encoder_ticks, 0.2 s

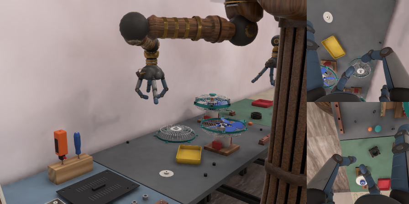R joints 86 87 -97 115 85 -85 59, 534 -520 299, -1 0 -100, 86 -50 -1, 20, tips 0 -20 179, 140 0 163, 0 20 179, -146 0 157. L joints 83 92 -101 125 86 -79 -67, 502 437 299, 0 0 -100, 33 94 -1, 34, tips 0 27 163, 146 0 157, 0 -27 162, -144 0 159. Torso joints 475. Base. Camera -849 1142 653, 86 -45 -24, -47 -88 0
3026,3043,941,3351,3014,1086,2722,20,0,-20,179,140,0,163,0,20,179,-146,0,157,2997,3099,894,3476,3021,1147,1284,34,0,27,163,146,0,157,0,-27,162,-144,0,159,475,0,0,2048

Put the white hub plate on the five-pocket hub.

3030,3044,942,3356,3014,1087,2723,20,0,-19,179,146,0,157,0,20,179,-145,0,158,3001,3100,895,3481,3021,1147,1285,34,0,27,163,146,0,157,0,-27,163,-146,0,157,475,-9,-7,2069
